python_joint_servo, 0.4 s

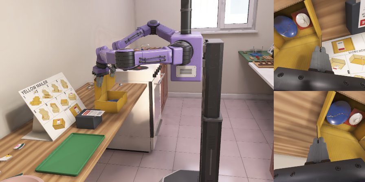R joints 119 37 53 100 -62 -64 46, 567 -145 1033, 26 11 -96, -46 89 -2, 2. L joints 92 37 87 95 -73 -87 55, 575 103 1034, 26 -12 -96, 51 86 3, 2. Torso joints 825. Base. Camera 34 1479 1439, 20 -93 -30, -98 -20 -5
right.servo_j([2.072, 0.639, 0.926, 1.742, -1.077, -1.115, 0.806])
right.gripper.move(0.002)
left.servo_j([1.604, 0.648, 1.510, 1.664, -1.268, -1.524, 0.954])
left.gripper.move(0.002)
torso.move(0.825)
base.move(0.000, 0.000, 0.000)

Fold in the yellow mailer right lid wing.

right.servo_j([2.182, 0.550, 0.807, 1.914, -1.349, -1.011, 1.466])
right.gripper.move(0.000)
left.servo_j([1.642, 0.641, 1.422, 1.833, -1.485, -1.501, 1.520])
left.gripper.move(0.000)
torso.move(0.826)
